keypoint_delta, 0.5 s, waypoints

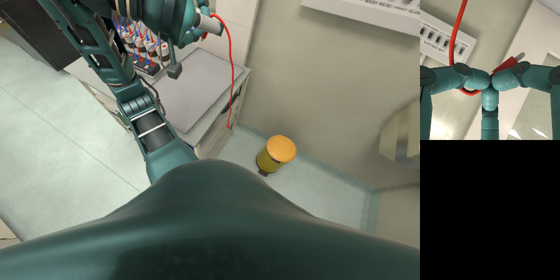R -2 183 367, 57 52 64, -76 2 65, 4, tips 0 -9 138, 10 6 134, -8 5 138. Base. Head 0 63. Camera 1563, 0 89 45, 100 0 0

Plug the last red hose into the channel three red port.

R500500499496499503503499497t500506496i500500500m507496495 B479497672 E501500
